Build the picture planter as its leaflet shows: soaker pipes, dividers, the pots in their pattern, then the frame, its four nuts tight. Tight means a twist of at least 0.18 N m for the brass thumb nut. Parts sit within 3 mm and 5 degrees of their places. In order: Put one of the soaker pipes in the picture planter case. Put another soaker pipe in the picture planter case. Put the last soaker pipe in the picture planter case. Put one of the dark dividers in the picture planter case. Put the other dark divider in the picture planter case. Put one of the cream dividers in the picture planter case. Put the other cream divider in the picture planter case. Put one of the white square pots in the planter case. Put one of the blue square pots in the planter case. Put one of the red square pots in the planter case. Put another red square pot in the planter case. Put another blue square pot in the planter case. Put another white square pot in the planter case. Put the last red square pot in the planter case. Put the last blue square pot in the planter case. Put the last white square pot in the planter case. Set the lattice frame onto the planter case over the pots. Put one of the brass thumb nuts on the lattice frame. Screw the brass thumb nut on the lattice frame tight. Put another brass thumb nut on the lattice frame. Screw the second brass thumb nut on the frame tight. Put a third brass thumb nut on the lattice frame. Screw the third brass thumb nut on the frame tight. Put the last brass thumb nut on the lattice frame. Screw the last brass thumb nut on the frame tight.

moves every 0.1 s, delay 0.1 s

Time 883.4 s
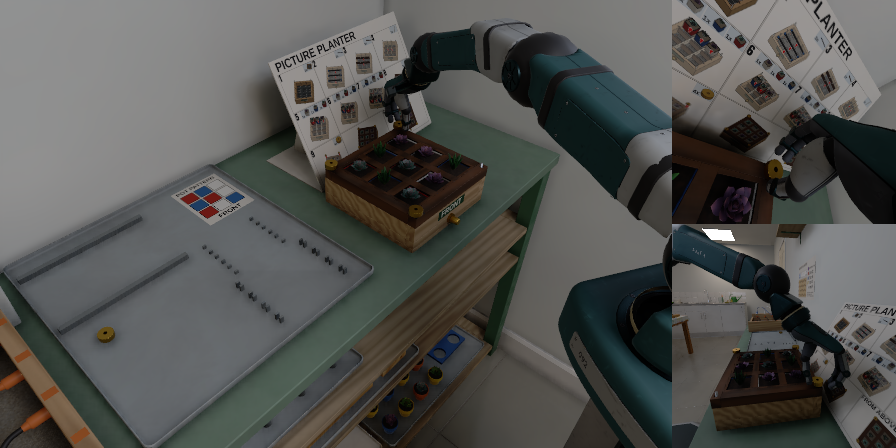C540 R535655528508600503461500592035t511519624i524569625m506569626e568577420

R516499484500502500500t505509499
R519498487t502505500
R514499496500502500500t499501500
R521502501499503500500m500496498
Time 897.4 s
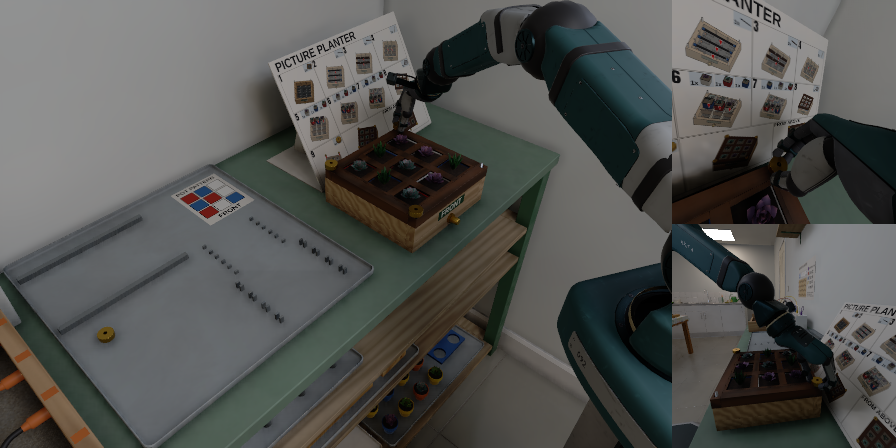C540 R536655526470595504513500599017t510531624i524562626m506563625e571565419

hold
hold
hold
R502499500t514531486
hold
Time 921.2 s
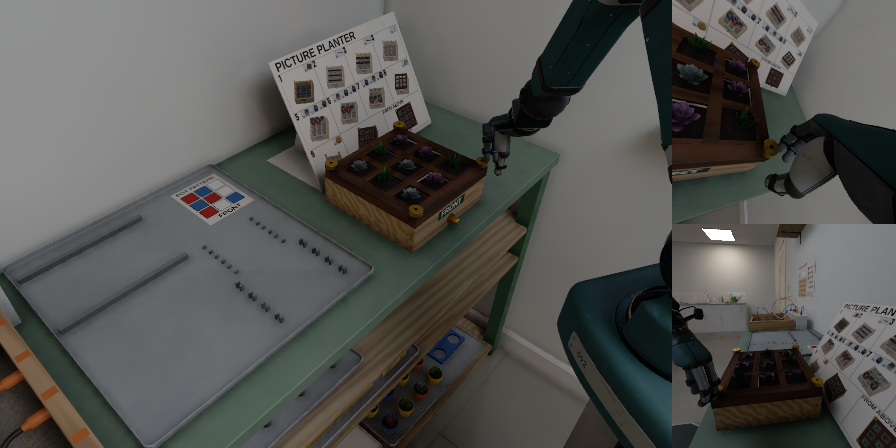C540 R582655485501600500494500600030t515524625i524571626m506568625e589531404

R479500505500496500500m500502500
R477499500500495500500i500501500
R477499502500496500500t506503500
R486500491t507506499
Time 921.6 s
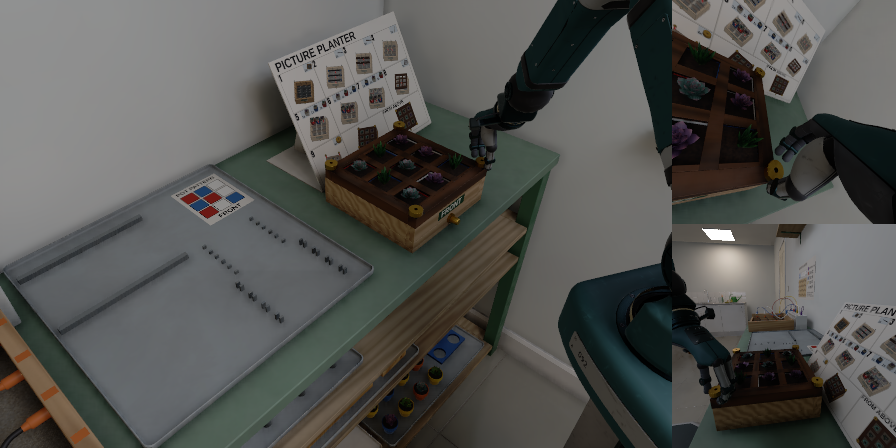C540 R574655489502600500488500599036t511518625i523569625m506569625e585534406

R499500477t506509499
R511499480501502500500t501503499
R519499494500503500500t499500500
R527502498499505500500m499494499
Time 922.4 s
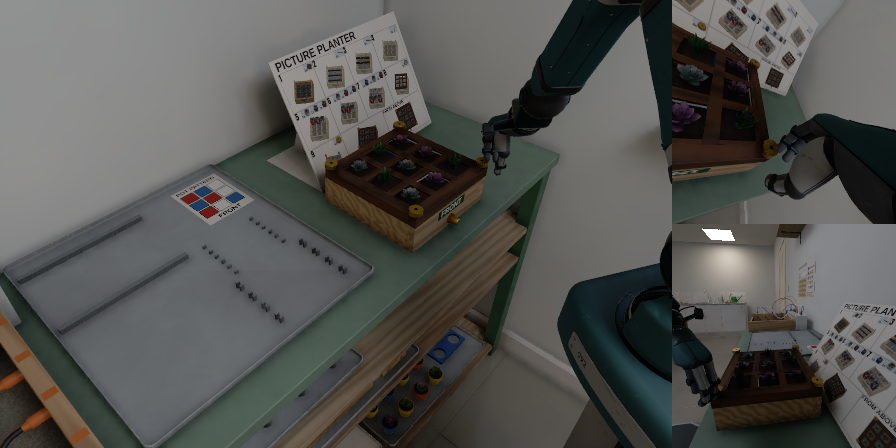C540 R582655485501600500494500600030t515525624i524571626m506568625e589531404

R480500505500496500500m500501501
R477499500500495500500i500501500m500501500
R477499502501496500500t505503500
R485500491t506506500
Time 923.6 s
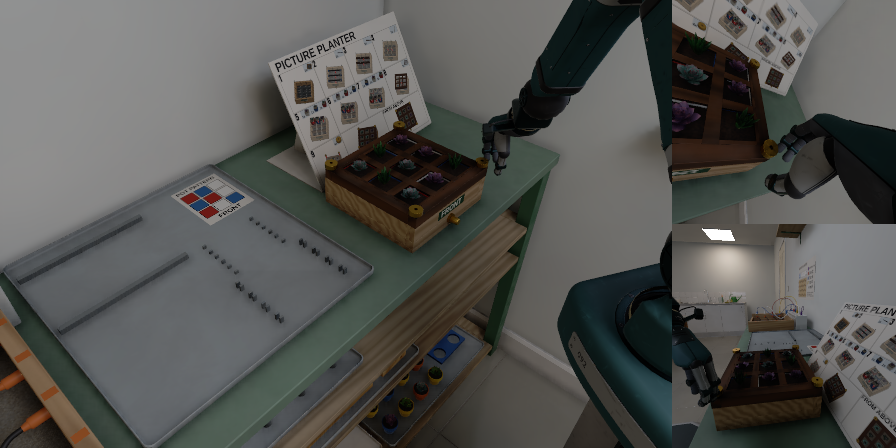C540 R582655485501600500494500600030t515524624i524571625m506568625e589531405

R479500505500496500500
R477498500500495500500i500501500
R477499502500496500500t506503500
R486500491
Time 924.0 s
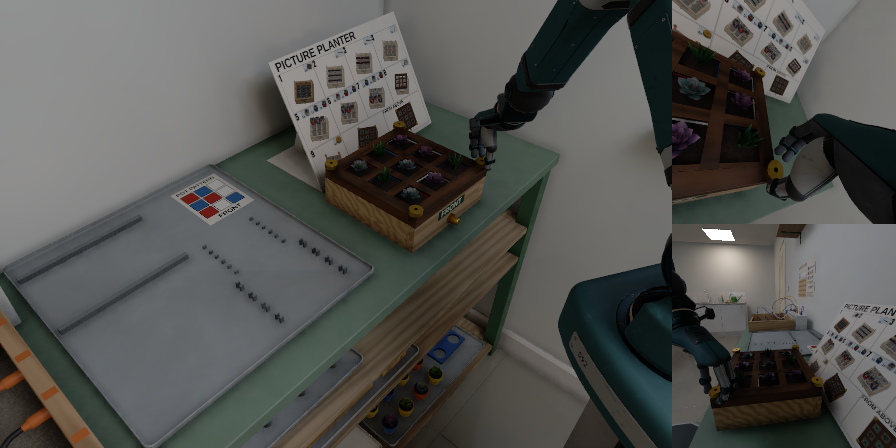C540 R575655489502600500489500599035t510519625i524568625m506569626e586534406

R499500477t505509499
R511499480501502500500t501503499
R519499494500503500500t499500500
R528502498499505500500
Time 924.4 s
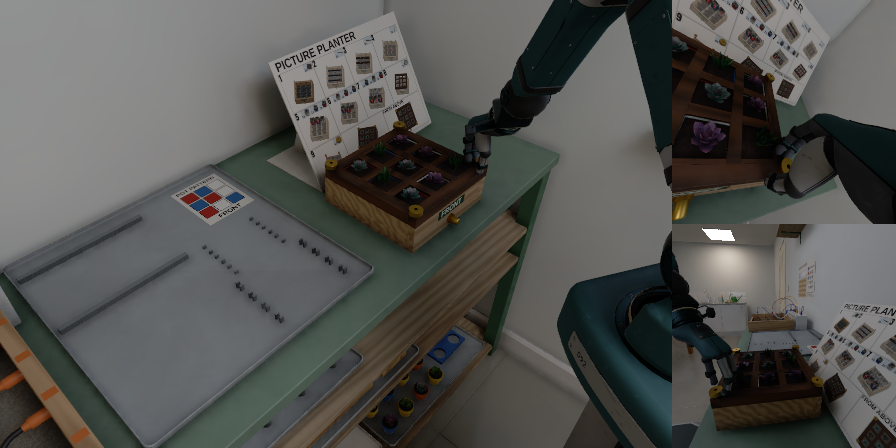C540 R573654484501600501488499599031t517526624i524569625m507575627e585531404

R531501497499506500500m499492497
R518501508i499494499
R499501523500500500500i498491499m500499500
R484501519500497500500i499496500m500501501
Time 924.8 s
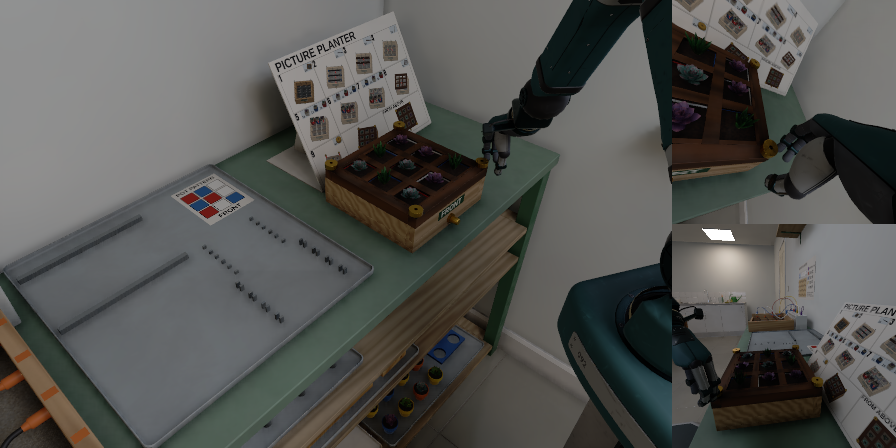C540 R582655485501600500494500600031t515524624i524571625m506568625e589531404

R479500505500496500500i500499500
R477499500500495500500i500501500
R477499502500496500500t505503500
R486500491t506506500i500501500
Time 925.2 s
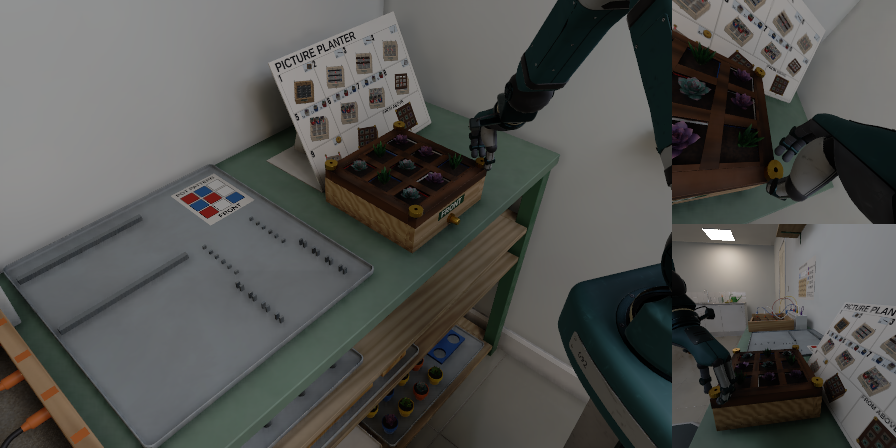C540 R574655489502600500488501599036t511518625i523568625m506569625e585534406

R499499477t505508499
R511499480501502500500t501503499
R519499495501503500500
R528502499499505500500t499499500m500494498
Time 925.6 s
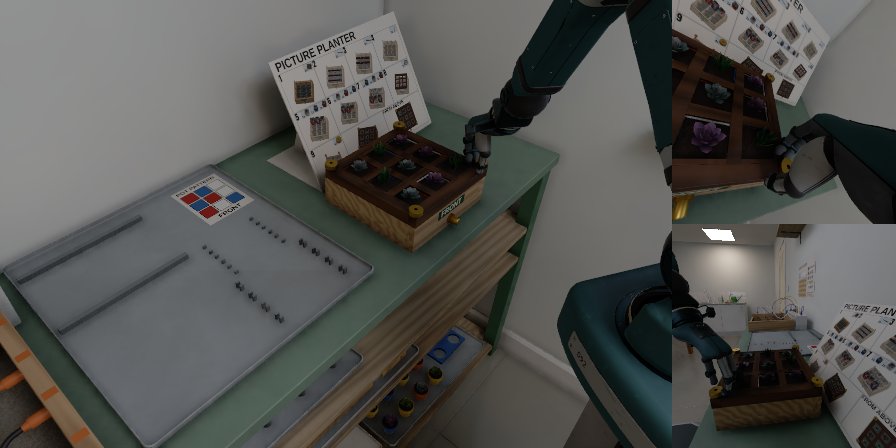C540 R574654484502600501488499599032t516526624i523569625m507576627e586531404

R531501497499506500500m499492497
R519500508
R499500522500500500500i499491499m500499500
R485501519500497500500i500497500m500501501
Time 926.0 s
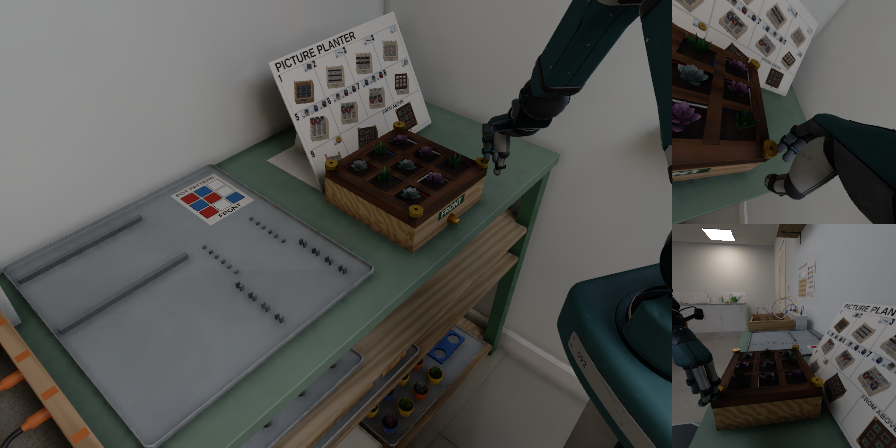C540 R582654486501600500494500600030t516524624i524570625m506568624e588532406

R479501505500496500500
R477499500500495500500i500501500
R477499502500496500500
R485500492t507506500
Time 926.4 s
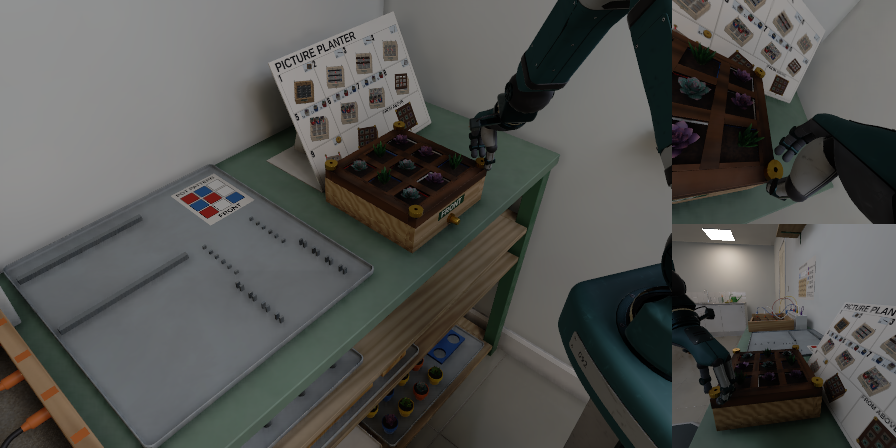C540 R575655489502600500489500599035t510519624i524568625m506569625e586534406

R499500477t504508499
R511499480500502500500t501503500
R519499494500503500500t499500500
R528502499500505500500
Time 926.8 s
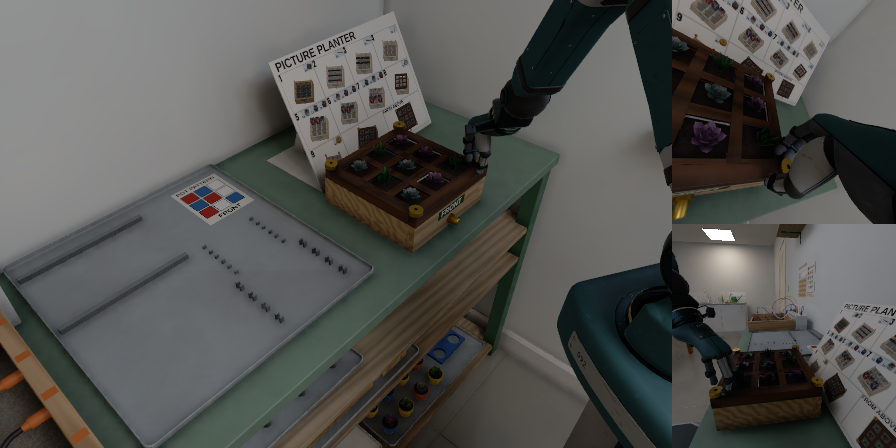C540 R573654484502600501488500599032t517525624i524569625m507575627e585531404

R532501497500506500500m499491498
R519500508
R499500523499500500500i498491499m500499500
R484501519499497500500
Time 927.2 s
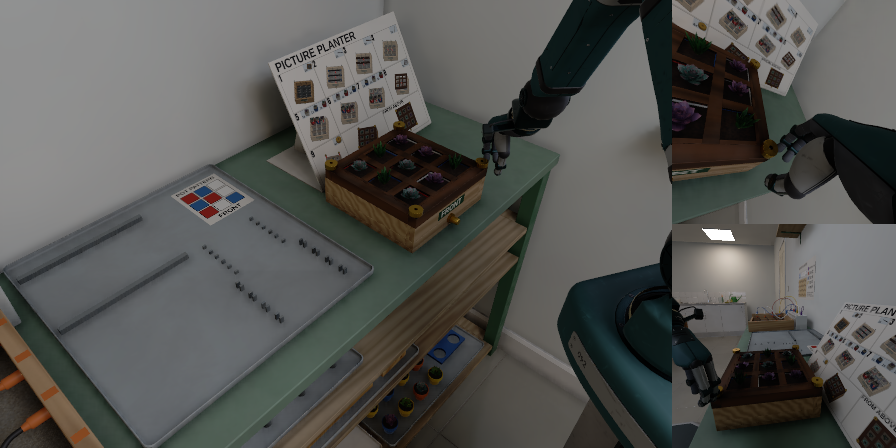C540 R582654486501600500494500600030t516524624i524570625m506568625e588533406

R481501504500496500500i500499500m500502500
R487499496i500501500
Rt506502500
R498500501t505503500
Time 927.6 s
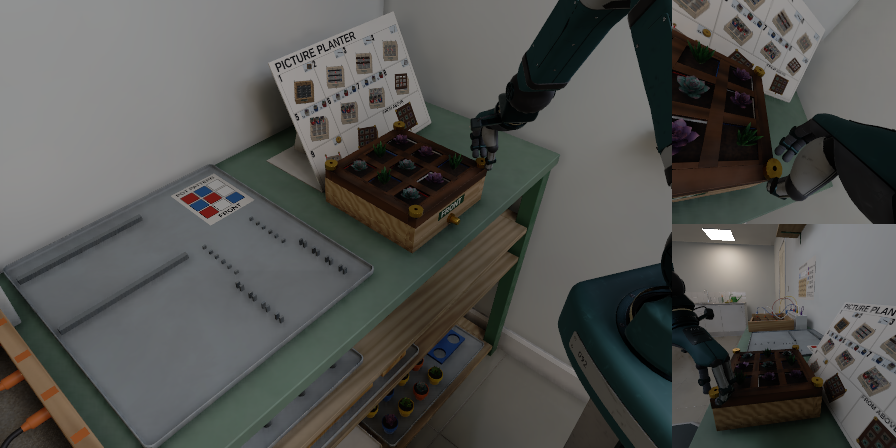C540 R576655489502600500490500599033t512521625i524569625m506569625e586533406

Rt506505500
R498500501
R489500504500498500500t507506499
R483500505500497500500t507507499
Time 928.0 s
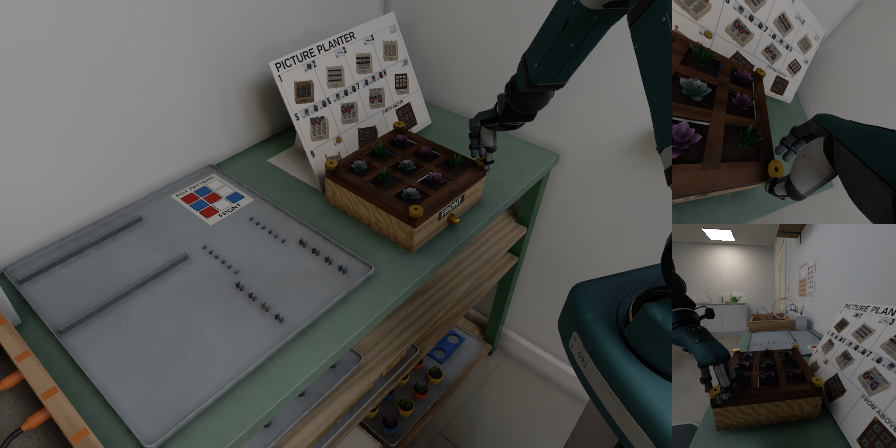C540 R576655489502600500490500599034t513520625i523569625m506569625e585533406

R488500491t505509498
R500500476t501507499
R511499480501502500500t497500500
R519499495500503500500t496497501
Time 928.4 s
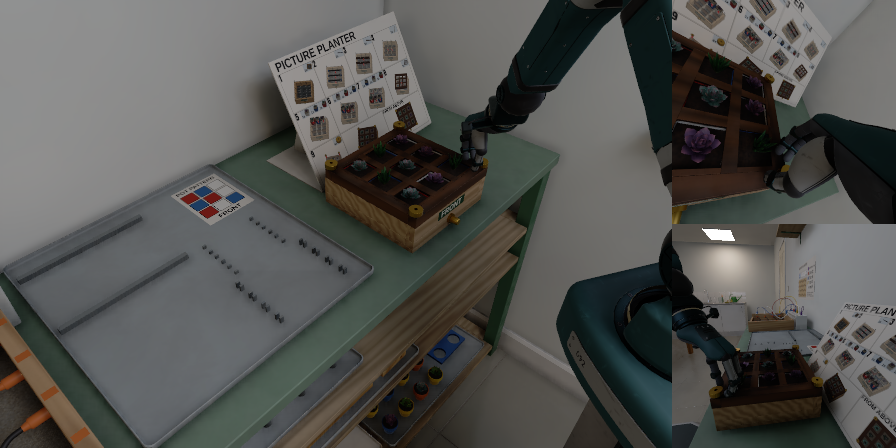C540 R572655484502600500487500599028t519528624i524569625m506573626e585531404

R528501499499505500500m500494499
R532501497499506500500m499491498
R519501508
R499501523500500500500i499491499m500499500
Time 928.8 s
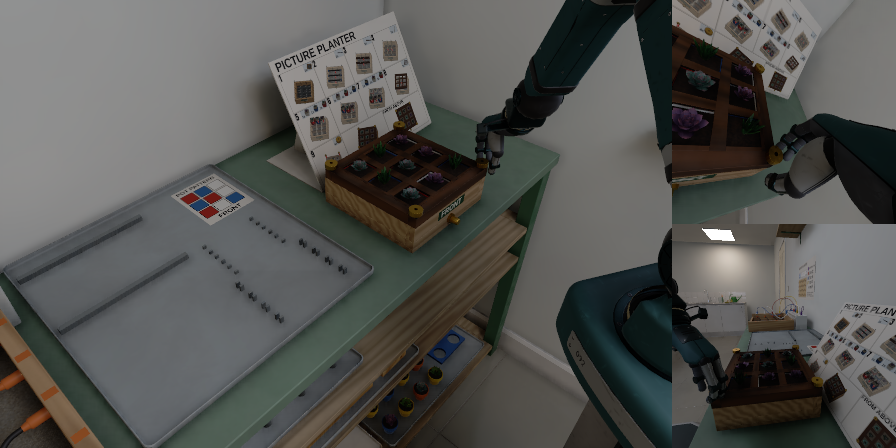C540 R581655484502600500493500600033t516525624i525577626m506570625e588530404

R484501520500497500500i500497500
R479500505500496500500i500499500m500502501
R477498499500496500500i500501500m500501500
R477499501500496500500t507501500
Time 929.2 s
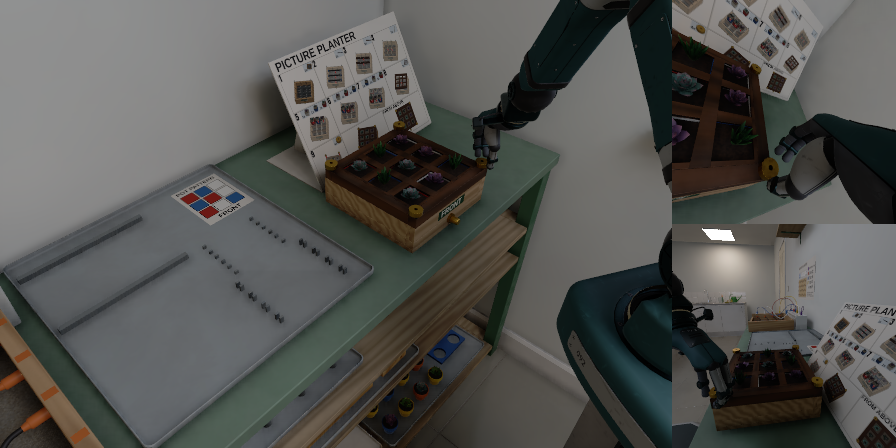C540 R577655489502600500490500600032t508522624i524568625m506569625e586534406

R485500491t509505500
R499500478t507508499
R511499480501502500500t502504499
R519499494501504500500t499501500
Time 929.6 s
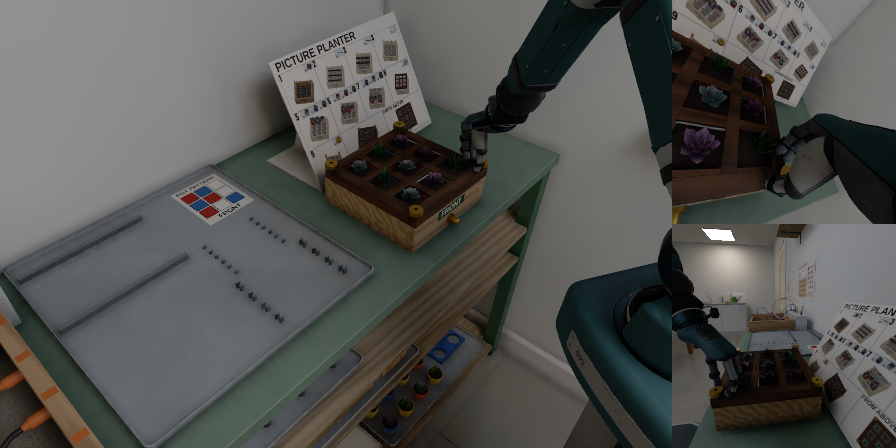C540 R573655484502600500487500599031t517525624i524569625m507572626e585531404

R528502498499505500500
R532501497499506500500t498499500m499492498
R519500509i499495499m499494498
R499500523500500500500i498490499m500499500
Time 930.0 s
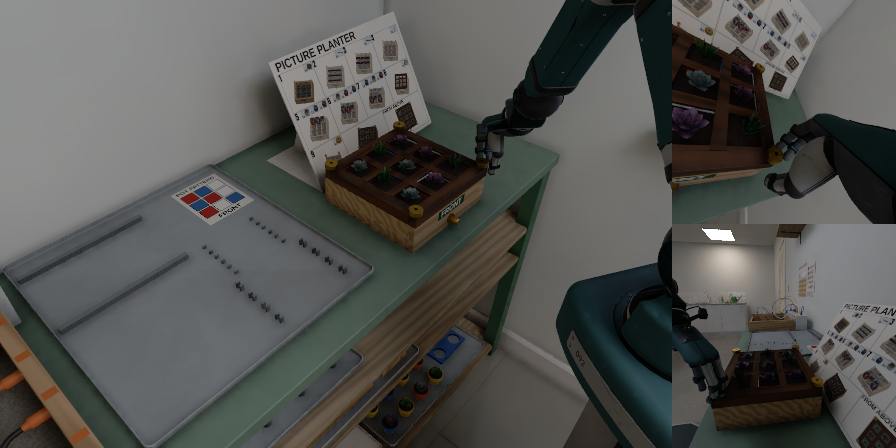C540 R581655484502600500493500600034t516525624i525577626m506570625e588530404

R484501519500497500500i499497499
R479501505500496500500i500499500
R477499500500495500500i500501500m500501500
R477500501500496500500t507501501
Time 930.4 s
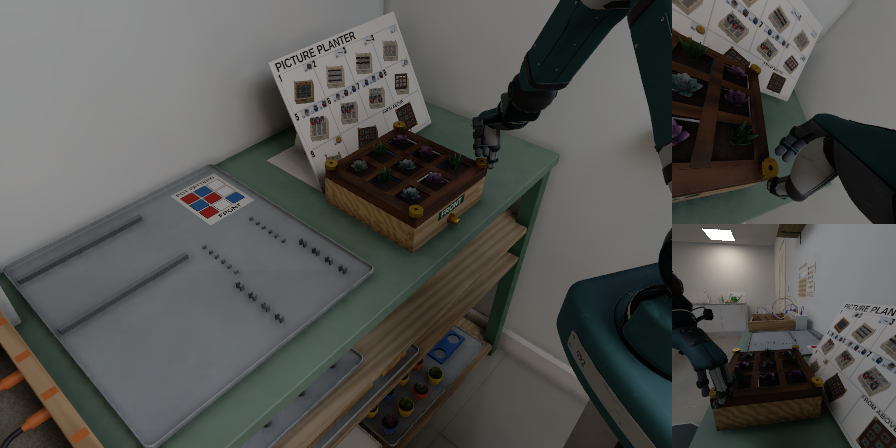C540 R578655490502600500491500600030t509523624i523568625m506569625e587533406

R485500491t509506500
R498500477t507509500
R511499480500502500500t502504499
R519499494500504500500t499500500
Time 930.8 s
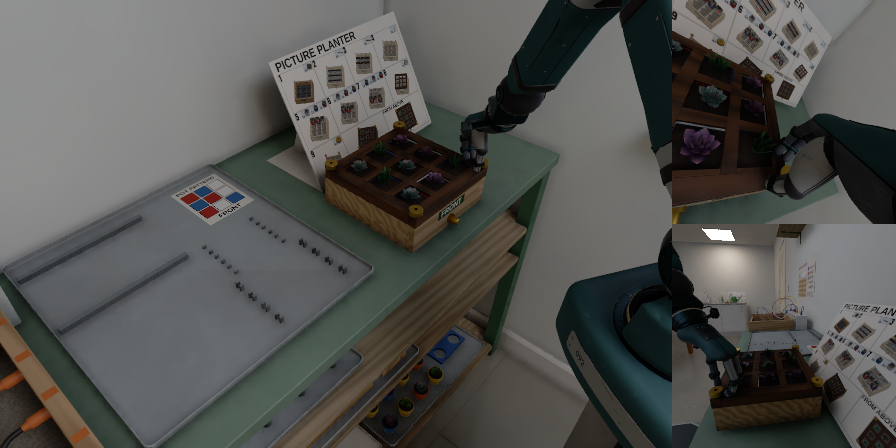C540 R572655484502600500487500599031t517525624i523569625m507572626e585531404

R528501499499505500500t498499500m499494499
R532501497500506500500m499491498
R519501508m500493498
R500500523500500500500i499491499m500499500
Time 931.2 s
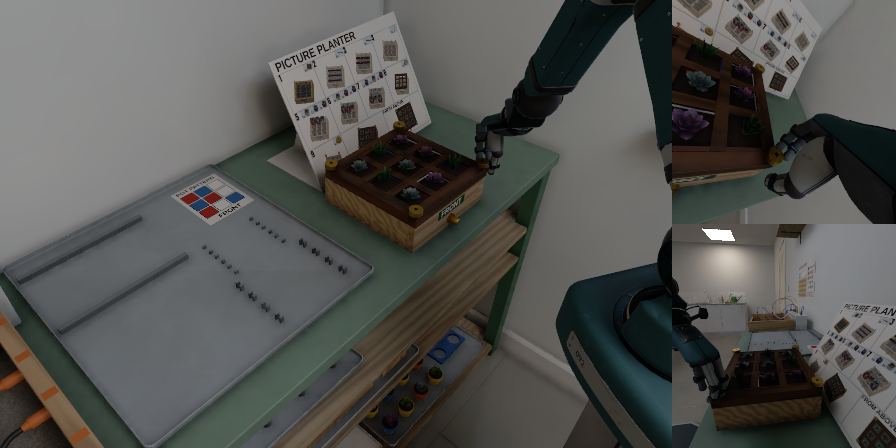C540 R581655484502600501493500600033t516525624i525576626m506570625e588530404

R485501519499497499500i500497500
R479500505500496500500m500502501
R477499500500496500500i500501500
R477499503500496500500
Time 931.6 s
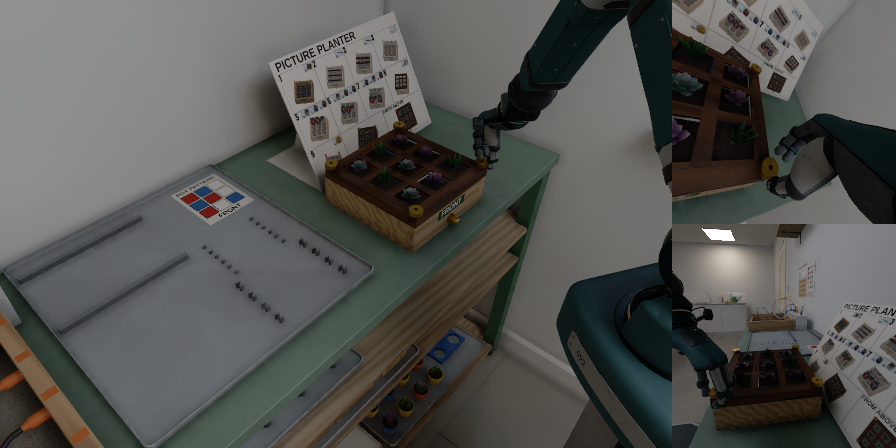C540 R578655490502600500491500600031t509523624i524568625m506568625e587533406

R488500498t508506500
R502500489501500500500t507509499
R507499488501498498500t504506499
R504499494501495496500t500501500
